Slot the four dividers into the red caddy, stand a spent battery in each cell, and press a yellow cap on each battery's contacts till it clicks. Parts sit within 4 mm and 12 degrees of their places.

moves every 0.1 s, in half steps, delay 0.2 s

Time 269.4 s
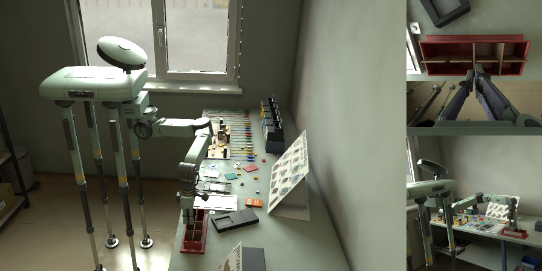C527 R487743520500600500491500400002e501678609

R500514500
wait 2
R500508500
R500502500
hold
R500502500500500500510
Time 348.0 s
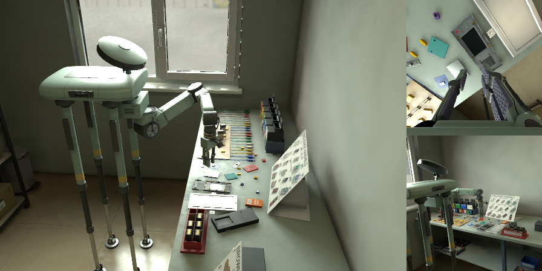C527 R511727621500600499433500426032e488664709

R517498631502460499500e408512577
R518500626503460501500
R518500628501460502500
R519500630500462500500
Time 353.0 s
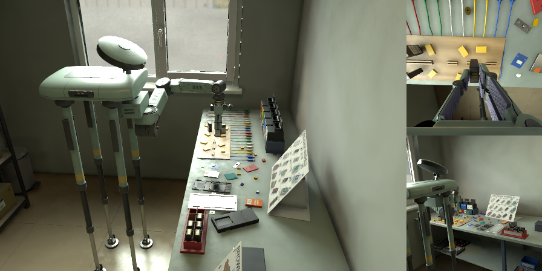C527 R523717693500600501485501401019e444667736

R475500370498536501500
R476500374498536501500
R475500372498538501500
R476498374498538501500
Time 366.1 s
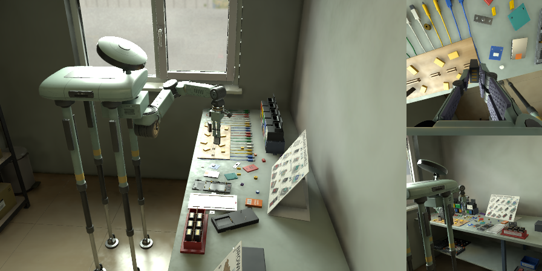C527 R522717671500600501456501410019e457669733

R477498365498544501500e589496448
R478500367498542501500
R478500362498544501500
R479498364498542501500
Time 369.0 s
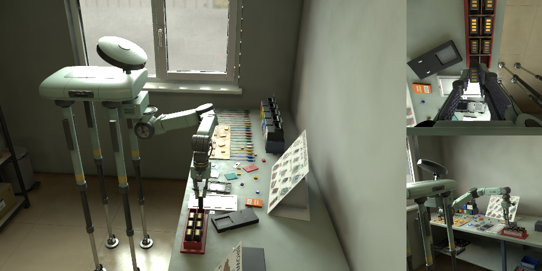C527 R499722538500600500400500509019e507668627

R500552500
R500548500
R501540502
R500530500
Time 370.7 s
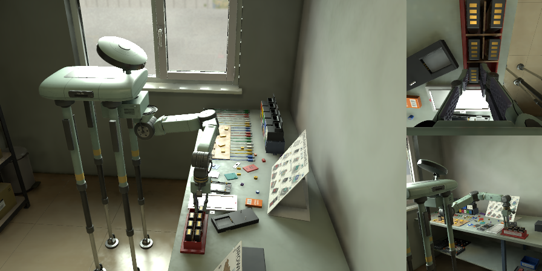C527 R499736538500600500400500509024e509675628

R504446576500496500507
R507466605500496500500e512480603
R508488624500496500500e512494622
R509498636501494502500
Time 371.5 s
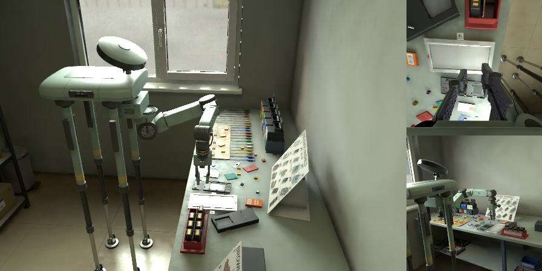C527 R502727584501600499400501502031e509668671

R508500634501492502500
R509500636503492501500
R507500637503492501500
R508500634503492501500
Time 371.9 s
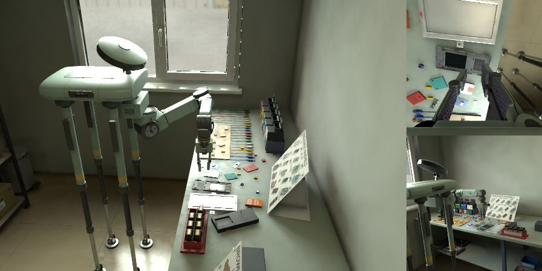C527 R504727613500600499400500497031e497670700

R509500636503492501500
R508500634501494502500
R509500636501492502500e391540590
R508500634503492501500e389522572
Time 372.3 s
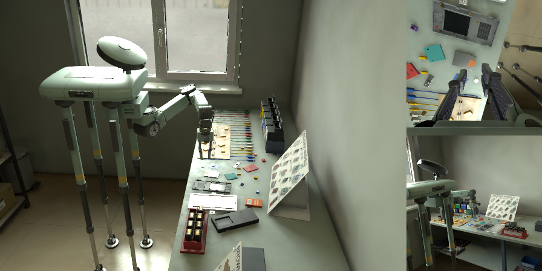C527 R505727639500600499400500492031e477676724

R507500637503492501500e377498559
R508500634502492499500e381500547
R507500639502492499500e389508535
R509500636502492499500e393490523
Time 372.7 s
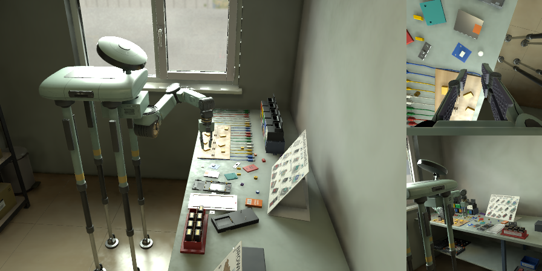C527 R507727671500600499401500485031e451679738

R508500634502492499500e408490513
R508498634503494501500e426504510
R509500636501494502500e440508506
R509500636500494500500e444482499
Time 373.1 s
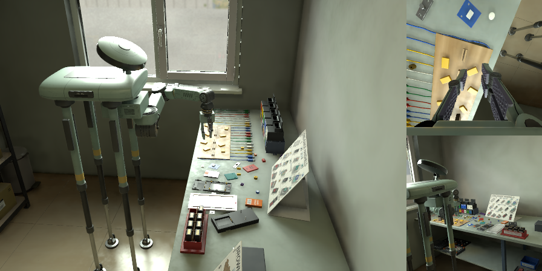C527 R508726696500600500402500481031e431680742

R508500634502494499500e455480496
R510498634504494499500
R511500637502494499500
R509500638502494499500
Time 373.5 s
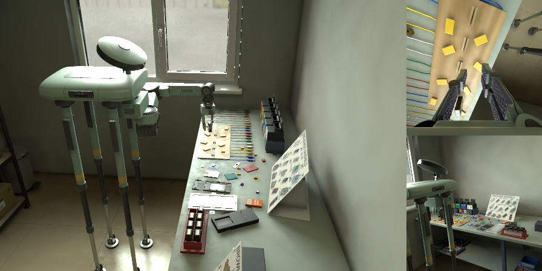C527 R509726725500600499403500476031e422678741

R509500632502494499500
R510500629
R510504625502498499500
R507514600
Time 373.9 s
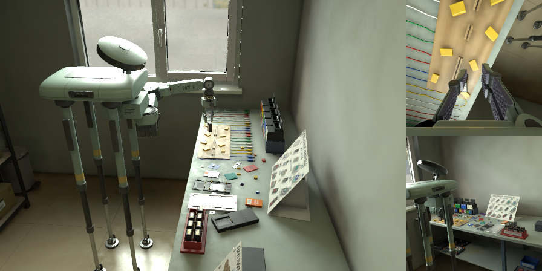C527 R511726758500600499404499473031e423680742

R506526575
R505530545
R505526517
R505516502
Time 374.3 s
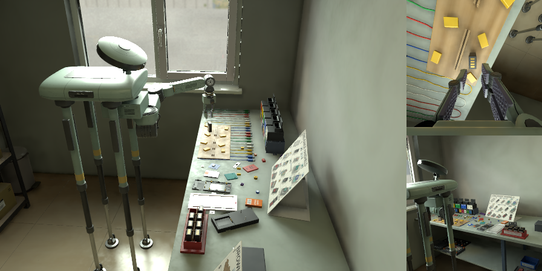C527 R511730771500600499404500472031e427683742

hold
hold
hold
hold
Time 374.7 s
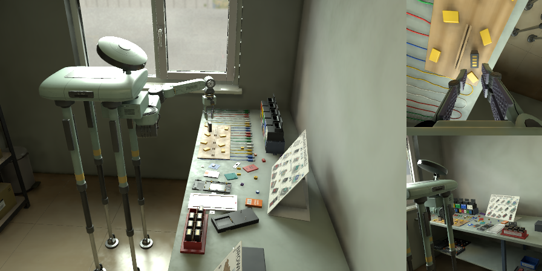C527 R512732772500600500404500472031e427684742

R503504486
R507510474
R508526476
R504538483
R501534491500498500500
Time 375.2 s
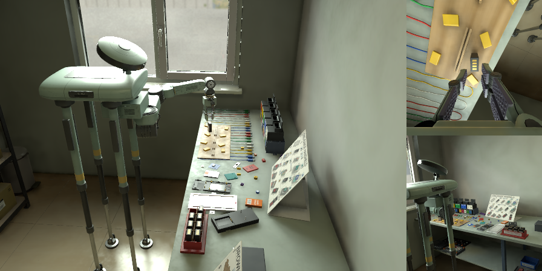C527 R513734768500600500404500472031e427685743

R500522496
R500510500
hold
hold
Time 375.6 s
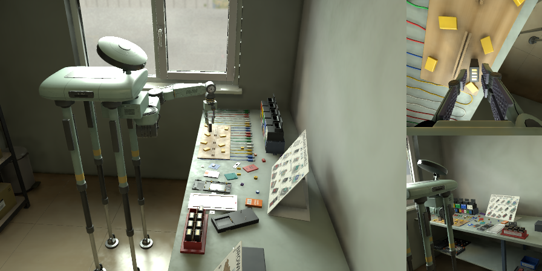C527 R513740767500600500404500472031e426687743

R500500500500500500485
hold
hold
hold
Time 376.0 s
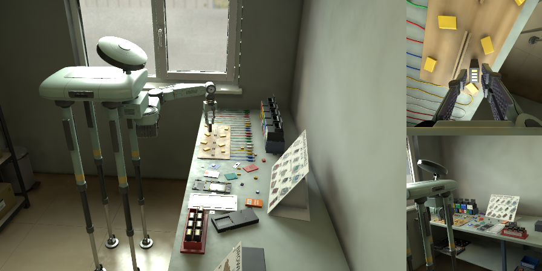C527 R513740767500600500404500472025e426687743

hold
hold
R500500500500500500495
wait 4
R500480500
R500460496
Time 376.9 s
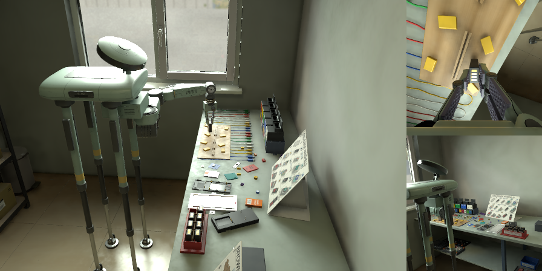C527 R513740767500600500404500472019e426687743

R496440469500502500500
R495436438500504500500
R490454405
R487476378498504501500
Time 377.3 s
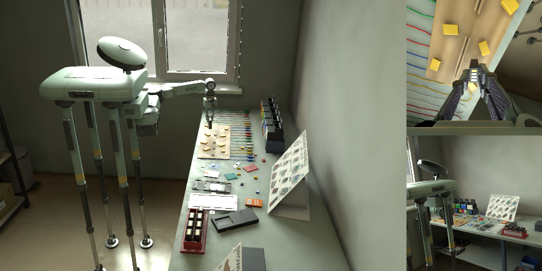C527 R513730760500600501404500473019e425682742

R487490368498506501500
R487492368498506501500
R485494364498506501500
R486494366498506501500
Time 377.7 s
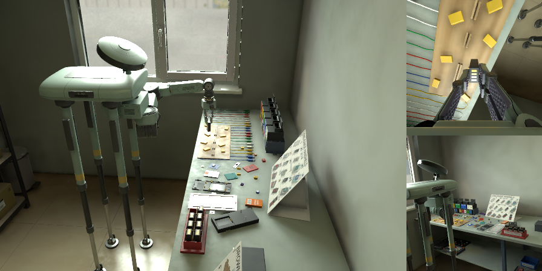C527 R510726734500600501403501476019e421678741

R487494368496506501500
R487492368496506501500
R487494368498508501500
R488494367498508501500
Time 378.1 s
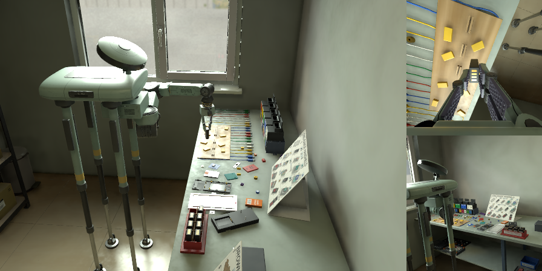C527 R507724705500600501402500481019e425675741

R488494367498508501500
R488492367498508501500
R486492366498508501500
R487494368497506499500
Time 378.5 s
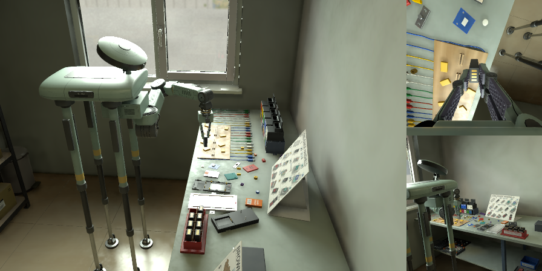C527 R504723677500600501401500487019e439669738

R488494365497508499500e611488460
R488492365498508501500e622496450
R488492365498508501500e632510437
R487492363498508501500e628502422
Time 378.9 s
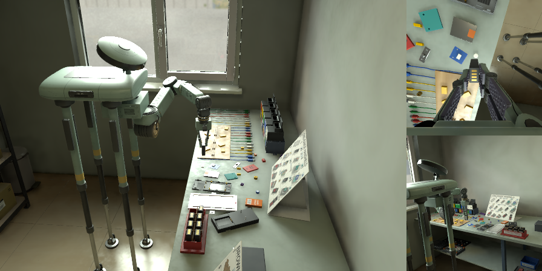C527 R501722646500600501400500492019e461664729

R487492363498508501500e622498407
R486494366498506501500e613502395
R486494366497506499500e599498386
R488494367497508499500e593512375
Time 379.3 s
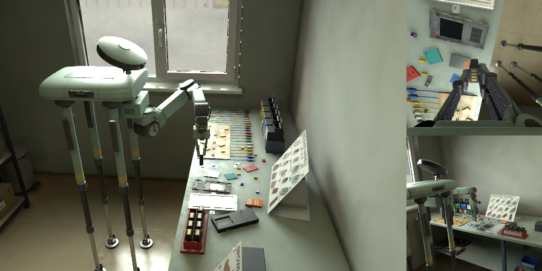C527 R499720620499600501400499497019e487664709

R488492367497508499500e578510370
R486494366498506501500e559496365
R487492370499504498500e538484367
R487492370497506499500e529494366
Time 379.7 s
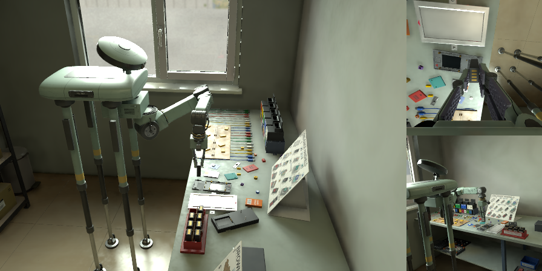C527 R496719592499600501400499502019e504664681

R488492367497506499500e528520364
R488492365497504499500e517522362
R487494370498504501500
R489494380497504499500
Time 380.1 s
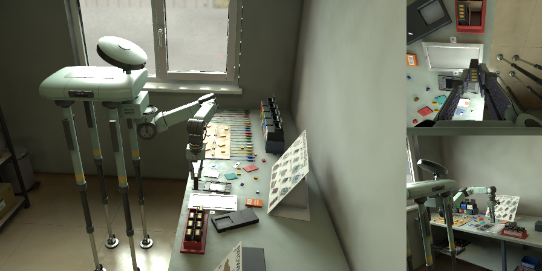C527 R493718564499600501400499506019e510666652

R493498400
R494504419
R497510448
R501514476
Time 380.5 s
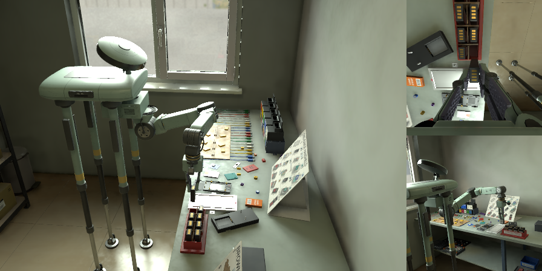C527 R490717542499600500400499508019e507666630

R503510492
hold
hold
hold
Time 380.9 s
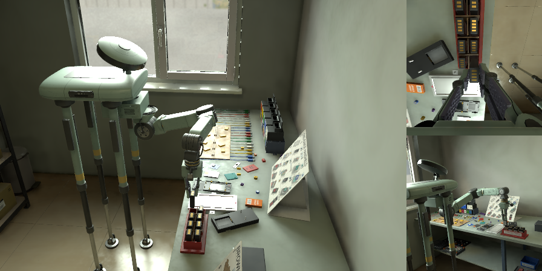C527 R490720538500600500400500508019e506668627

hold
R503506501
R504514500502500499500
R502528499
R500538500
R500546500
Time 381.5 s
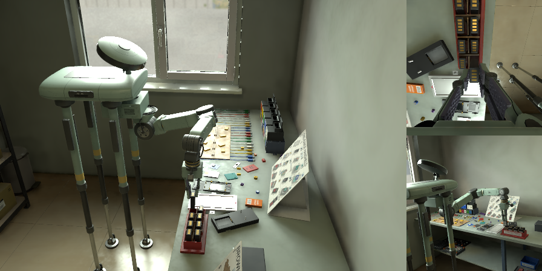C527 R491722538500600500400500508019e507669627

R500550500
R500548500
R500542500
R500532500
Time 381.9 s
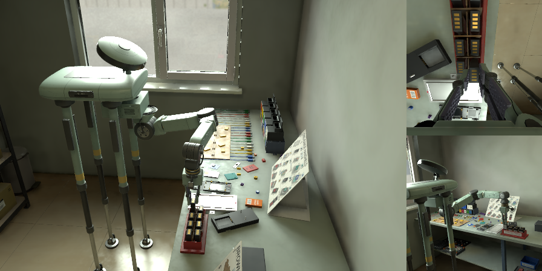C527 R491732538500600501400500508019e508674627

R500520500
R500512500
R500508500
R500506500
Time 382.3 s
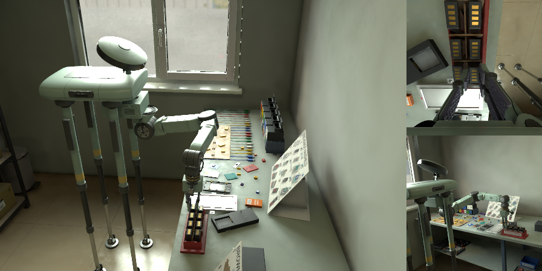C527 R491738538500600500400500508019e509676627

R500502500500500500510
R500502500500500500504
hold
hold
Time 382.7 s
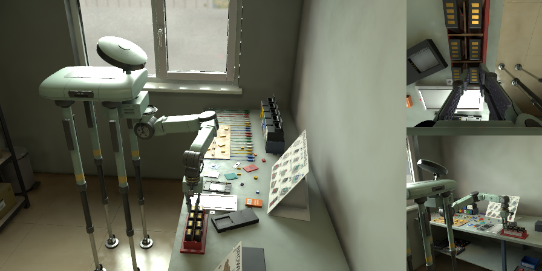C527 R491739538500600500400500508021e509676627

hold
hold
R501480502
R500460506500502500500
R504448533500506500500
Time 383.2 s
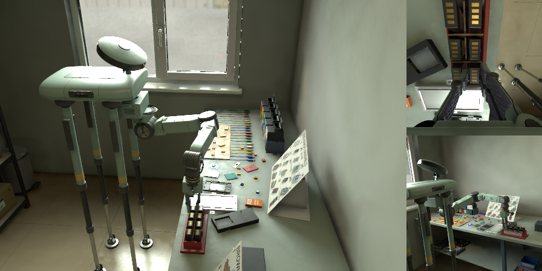C527 R491737538500600500400500508024e509676627

R509452565500510500511
R514470600501514502500
R515494619501516502500
R518508626501518502500
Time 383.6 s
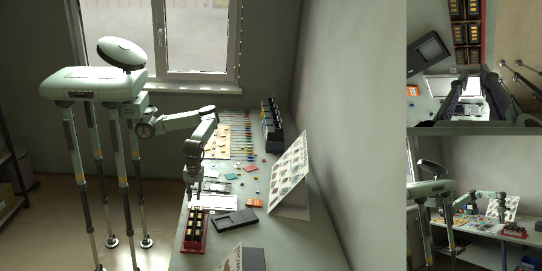C527 R492729551500600500401500515028e510671640

R516512629500520500500
R516512629501522502500e494524631
R516510629501524502500e483528627
R518512628503524501500
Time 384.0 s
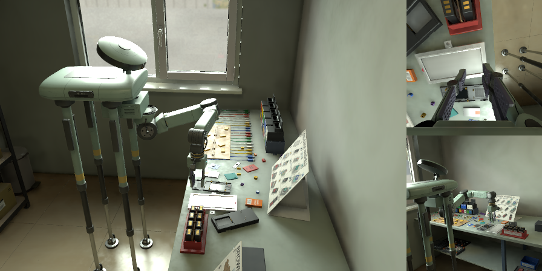C527 R496730578500600499404500529035e511673668

R517512631502524499500
R516510627503524501500
R516510627503526501500
R516512629503526501500
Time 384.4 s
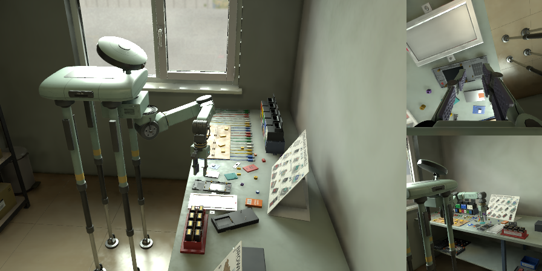C527 R499733606500600500411500545035e502679696

R518512626501524502500
R518510628500524500500e401528603
R518510628502524499500e389504595
R516510629502524499500e385510584
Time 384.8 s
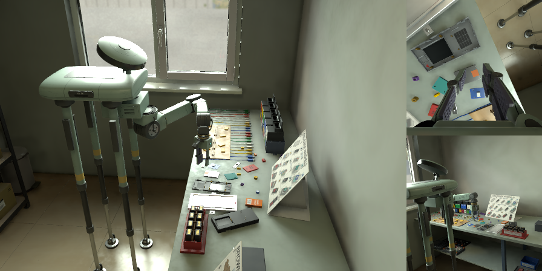C527 R503735633500600499421500561035e484687721

R516510627503522501500e391516567
R518510626501522502500e386498555
R519510630500520500500e386496545
R516510629502518499500
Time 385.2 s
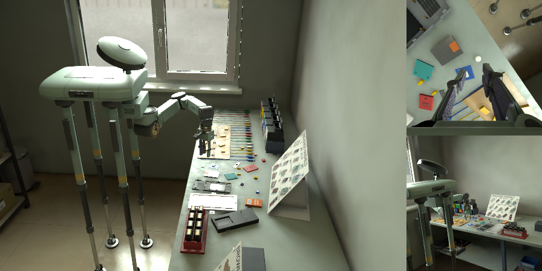C527 R506737661499600499432500574035e459688736

R518510626502516499500
R516512623502512499500
R516514612502508499500e437498510
R513522592e452478504
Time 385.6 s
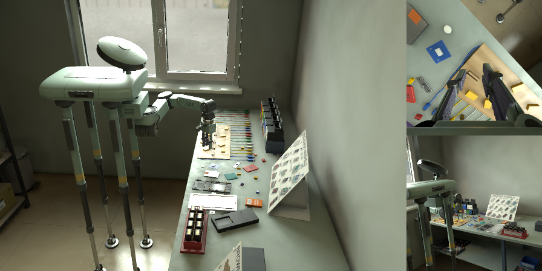C527 R510739688500600499441500581035e439692742

R510530565
R506530538
R504526516
R501514504
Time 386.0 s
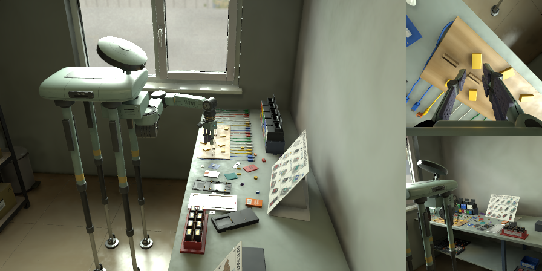C527 R512745703500600500443500582035e431691743

hold
hold
hold
hold
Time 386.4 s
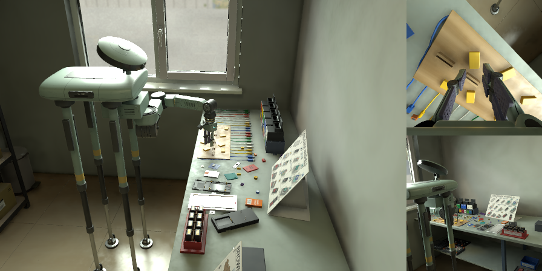C527 R512747703500600500443500582035e431692743

R489502494
R480506487
R480518487
R485528489
R491526493
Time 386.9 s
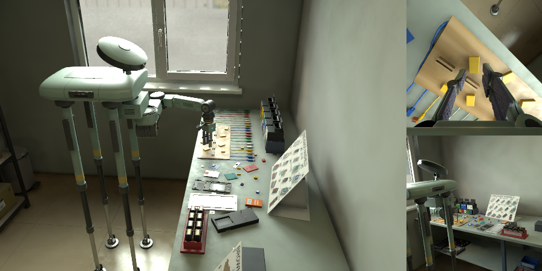C527 R509748701500600500443500582035e429693743

R497518497
hold
hold
R500500500500500500486
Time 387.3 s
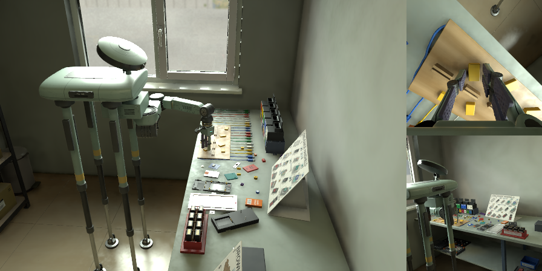C527 R507752700500600500443500582035e428695743

hold
hold
hold
hold
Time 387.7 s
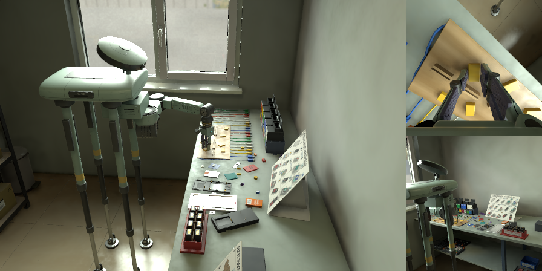C527 R507752700500600500443500582024e428695743

hold
R500480500500500500496
R500458496500498500500
R498440468500496500500
R496436435500492500500
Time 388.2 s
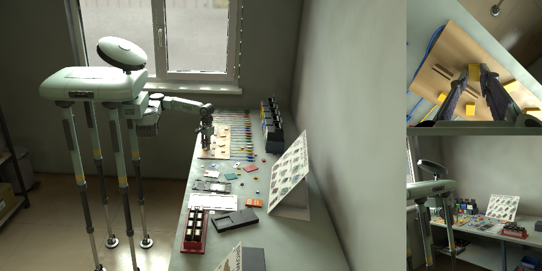C527 R507750700500600500443500582024e428693743

R495452399500488500500
R494474376500486500500
R493486367498484501500
R493488363498484501500
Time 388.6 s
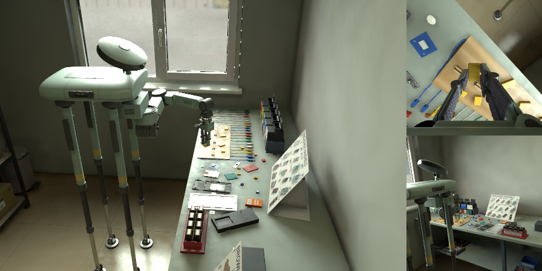C527 R506738680500600501436500577024e440684741

R491488364498482501500
R492488366498482501500
R492488366498480501500
R493488363498478501500
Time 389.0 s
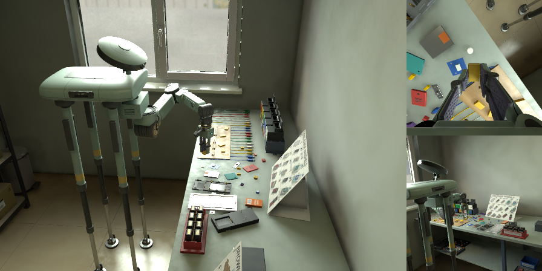C527 R505735652500600501427499568024e464676732

R493488363497478499500
R492488366497478499500
R494488365497478499500e593480386
R493486363498478501500e593506377
